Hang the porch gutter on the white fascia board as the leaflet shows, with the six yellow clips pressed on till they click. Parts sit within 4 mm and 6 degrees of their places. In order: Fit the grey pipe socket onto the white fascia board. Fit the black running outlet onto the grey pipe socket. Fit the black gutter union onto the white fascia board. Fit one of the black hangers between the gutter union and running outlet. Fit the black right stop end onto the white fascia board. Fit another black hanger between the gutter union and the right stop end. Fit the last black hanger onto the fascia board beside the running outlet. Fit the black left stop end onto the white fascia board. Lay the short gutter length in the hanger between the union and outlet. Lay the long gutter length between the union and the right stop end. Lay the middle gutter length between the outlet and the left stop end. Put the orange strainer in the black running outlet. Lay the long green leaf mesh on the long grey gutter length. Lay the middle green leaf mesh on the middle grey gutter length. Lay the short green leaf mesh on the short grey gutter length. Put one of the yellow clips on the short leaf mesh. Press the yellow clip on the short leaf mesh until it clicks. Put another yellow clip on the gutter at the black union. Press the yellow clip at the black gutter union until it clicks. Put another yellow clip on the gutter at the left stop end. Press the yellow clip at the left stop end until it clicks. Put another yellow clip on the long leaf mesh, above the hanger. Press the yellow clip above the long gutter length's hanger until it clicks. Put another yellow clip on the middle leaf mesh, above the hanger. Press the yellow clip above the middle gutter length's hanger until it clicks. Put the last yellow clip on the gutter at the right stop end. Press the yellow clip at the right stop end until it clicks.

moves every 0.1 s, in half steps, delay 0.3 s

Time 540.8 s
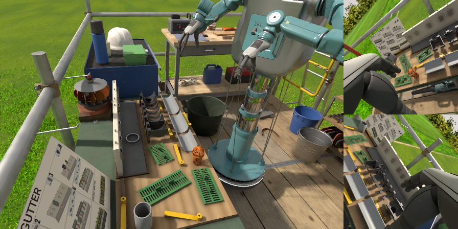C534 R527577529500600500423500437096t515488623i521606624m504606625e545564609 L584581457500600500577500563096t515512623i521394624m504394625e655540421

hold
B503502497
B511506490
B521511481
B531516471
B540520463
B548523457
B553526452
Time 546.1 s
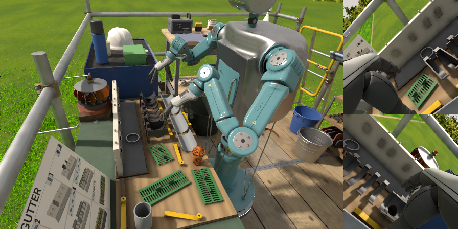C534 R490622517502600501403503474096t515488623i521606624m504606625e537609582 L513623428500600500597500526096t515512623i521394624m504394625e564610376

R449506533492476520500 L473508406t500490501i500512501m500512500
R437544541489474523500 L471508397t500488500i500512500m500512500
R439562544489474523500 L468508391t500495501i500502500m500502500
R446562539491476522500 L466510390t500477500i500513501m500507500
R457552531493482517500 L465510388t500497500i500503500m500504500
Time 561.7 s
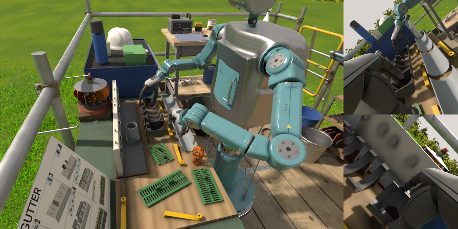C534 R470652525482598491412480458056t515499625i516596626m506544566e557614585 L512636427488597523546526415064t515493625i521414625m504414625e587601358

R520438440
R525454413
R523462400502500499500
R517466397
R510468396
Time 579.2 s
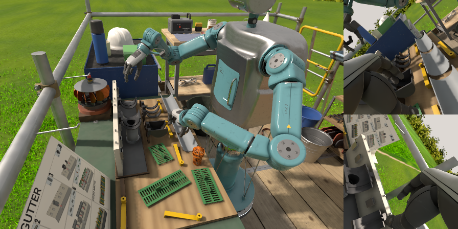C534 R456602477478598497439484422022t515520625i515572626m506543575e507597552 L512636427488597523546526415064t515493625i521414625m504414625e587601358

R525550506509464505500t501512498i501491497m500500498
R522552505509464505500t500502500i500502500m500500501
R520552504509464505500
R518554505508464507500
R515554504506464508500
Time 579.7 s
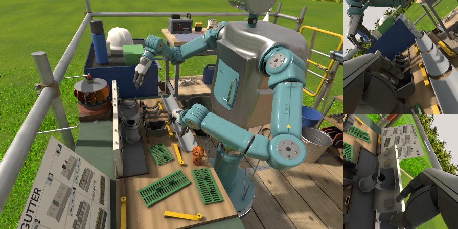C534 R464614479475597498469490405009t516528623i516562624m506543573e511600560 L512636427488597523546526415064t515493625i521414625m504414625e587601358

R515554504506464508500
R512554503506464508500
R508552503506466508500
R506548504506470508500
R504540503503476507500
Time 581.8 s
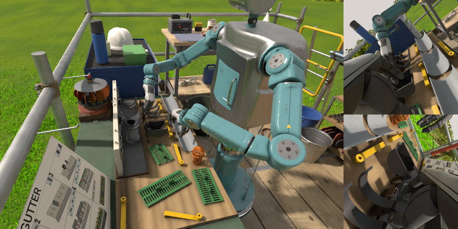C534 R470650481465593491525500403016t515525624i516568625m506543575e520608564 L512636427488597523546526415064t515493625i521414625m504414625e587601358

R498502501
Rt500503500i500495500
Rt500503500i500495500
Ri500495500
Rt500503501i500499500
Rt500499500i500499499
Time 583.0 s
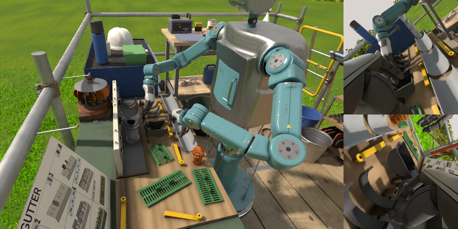C534 R470651481465593491525500403006t515530624i516560625m506544573e520608564 L512636427488597523546526415064t515493625i521414625m504414625e587601358

R500488500m500500497
R500468500m500500497
R500444500
R500428500m500500497
R502416499499500498500
R503402496t502517494m500500497
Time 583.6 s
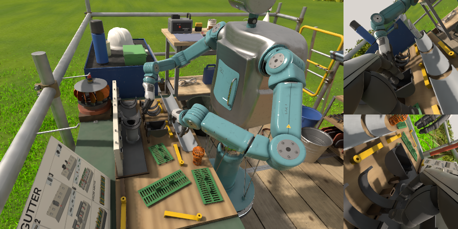C534 R470646481465593491525500403006t515531624i516560625m507544567e519607565 L512636427488597523546526415064t515493625i521414625m504414625e587601358

R502394490501500497500
R501396479
R483416464501498497500m500501499
R447450450
R421484445501500497500
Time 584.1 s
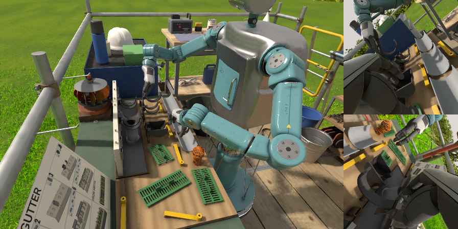C534 R470621479466594492525500403006t515531624i516560625m507544564e513599565 L512636427488597523546526415064t515493625i521414625m504414625e587601358

R408506446
R410518454499500498500
R418524462
R438528472
R465532483
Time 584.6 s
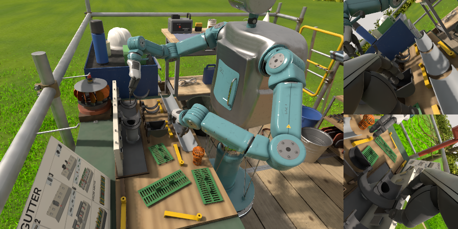C534 R453613467468595492525500403006t515531624i516560625m507545563e502591547 L512636427488597522546525415064t515493625i521414625m504414625e587601358

R486526493
R496514500
hold
hold
hold
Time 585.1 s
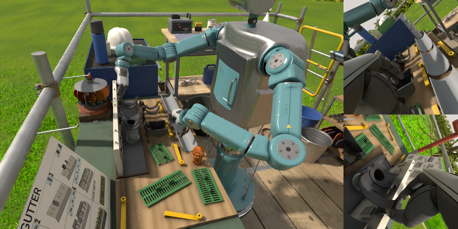C534 R442620461469595491525500403006t515531624i516560625m507545563e500587534 L512636427488597523546526415064t515493625i521414625m504414625e587601358

R499502498500502500500
R496506497501502497500
R496510495500502496500
R496510497501502497500
R499510498
R500512500
R500512500
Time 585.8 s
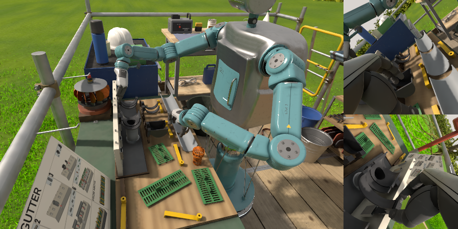C534 R442621461470595492524500403006t515531624i516560625m507545563e500587533 L512636427488597523546526415064t515493625i521414625m504414625e587601358

R500512500
R500512500
R500512500
R500510500
R500510500
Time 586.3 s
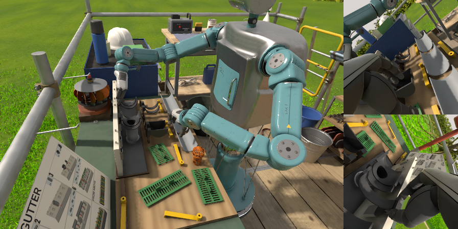C534 R441624461470595493524500403006t515531624i516560625m507545563e500588532 L512636427488597523546526415064t515493625i521414625m504414625e587601358

R500512500
R500512500
R501512502
R501512502
R498512501
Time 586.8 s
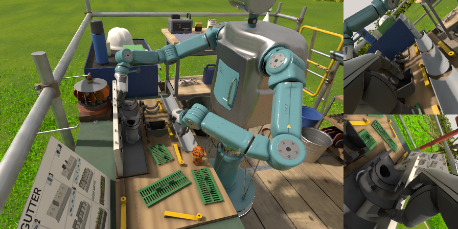C534 R441627461470595493524500403006t515531624i516560625m507545563e501590532 L512636427488597523546526415064t515493625i521414625m504414625e587601358

R500512500
R500510500
R500510500
R500508500
hold
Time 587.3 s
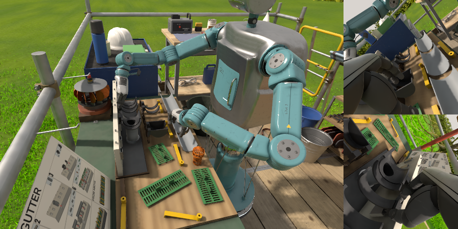C534 R441631461470595493524500403006t515531624i516560625m507545563e501591532 L512636427488597523546526415064t515493625i521414625m504414625e587601358

hold
Rt502511497i501489497
R500502500t500503499i500497499
R500500500t500499500i500501500
Rt500499500i500501500
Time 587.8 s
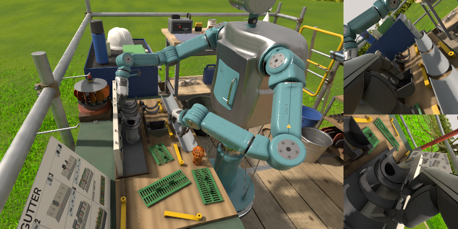C534 R441632461470595492524500403006t515531624i516560625m507545563e501591532 L512636427488597523546526415064t515493625i521414625m504414625e587601358

R500498500t500498500i500502500
R500496500t500498500i500502500
R498482501t500495500i500506500m500500502
R498470501m500500504
R500466500t500498500m500499504
R500472500m500499508
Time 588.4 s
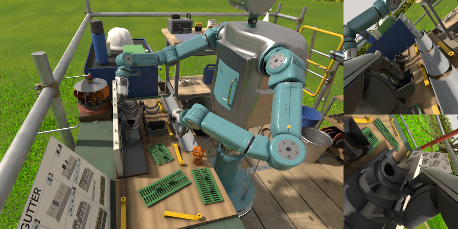C534 R442631461470595493524500403011t515528624i515564625m507545563e501591532 L512636427488597523546526415064t515493625i521414625m504414625e587601358

R500484500m500499507
R500494500m500500502
Rm499500502
Rm499500502
hold
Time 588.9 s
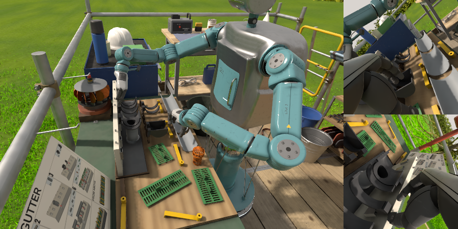C534 R441624461470595493524500403016t515525624i515569626m507543572e500589532 L512636427488597523546526415064t515493625i521414625m504414625e587601358

R515496495t500504501i500494500
R541490487
R566492480499500498500t500504500
R584496476t500503499i500496499
R594506480501498497500t501509498i501491498m500500499e516530530
R601516489501498497500t500502499i500497499m501500500e519532535
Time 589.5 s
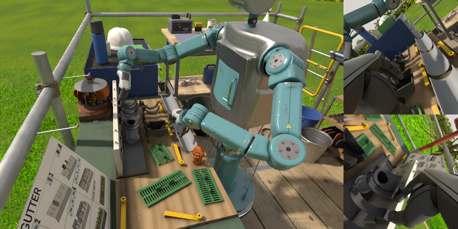C534 R447623459470595493524500403011t515528625i516564626m506543574e501590534 L512636427488597523546526415064t515493625i521414625m504414625e587601358

R599528499t501507498i501493498m500500498
R596540505500500496500t499497501i499505501m500500501
R583548507
R563558506501498497500
R537556504
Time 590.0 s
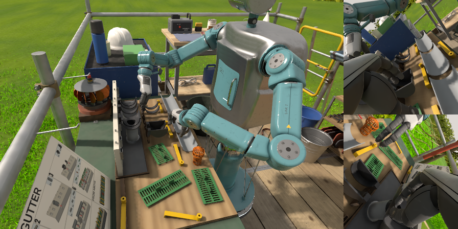C534 R472627456471595493524500403000t516535623i516556624m506543573e506599543 L512636427488597523546526415064t515493625i521414625m504414625e587601358

R518548500t500499500
R504530500
R500514500
hold
hold
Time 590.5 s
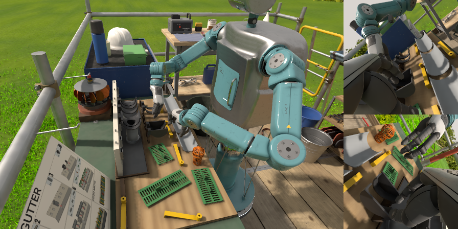C534 R484640457473596493525500403007t515531624i516562625m506543574e513608548 L512636427488597523546526415064t515493625i521414625m504414625e587601358

hold
R500516500499500498500
R500532500
R501540502
R500538500
R500532500
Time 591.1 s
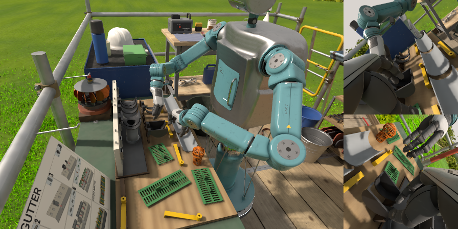C534 R484642457473596493525499403007t515531624i516562625m506543574e514609548 L512636427488597523546526415064t515493625i521414625m504414625e587601358

R500524500
R500514500
hold
R500500500
hold
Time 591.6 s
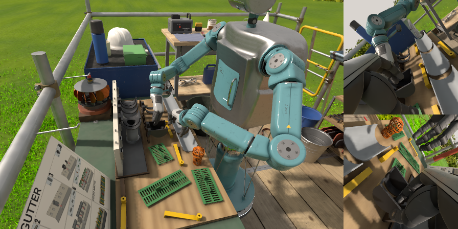C534 R484651457474596493525499403007t515531624i516562625m506543574e517611548 L512636427488597523546526415064t515493625i521414625m504414625e587601358

hold
Rt500504500i500496500
R498502501
Rt500504500i500495500
Rt500504500i501495500
Rt500504500i501495500
Rt500504500i501495500
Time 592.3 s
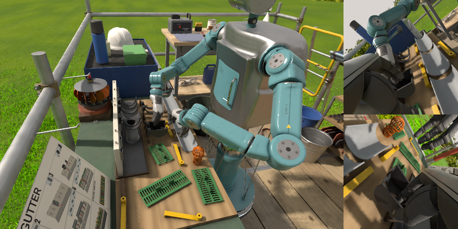C534 R484652457474596493525499403002t515534624i516559625m506543574e517612548 L512636427488597523546526415064t515493625i521414625m504414625e587601358

Rt500504500i500495500
Rt500501500i500498500
Rt501506498i501493497m500500499
Rt501512495i502487494m500500497
Rt502515494i503485493
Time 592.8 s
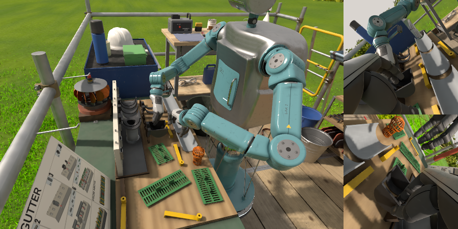C534 R484652457474596492525499403000t515538625i516554626m506543574e517612548 L512636427488597523546526415064t515493625i521414625m504414625e587601358

Rm500500497
Ri503485494m500500497
Rt501514495m500500497
R502496499m500500497
R503478501
R504456503m500500497
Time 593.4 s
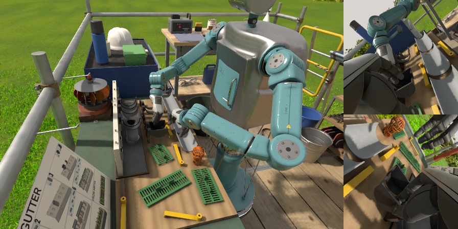C534 R484652457474596492525499403000t516539624i518553625m506543570e517612548 L512636427488597523546526415064t515493625i521414625m504414625e587601357

R510436506
R514428515m500500497
R512436549
R507450585497502499500
R496462604t503513495m500501498
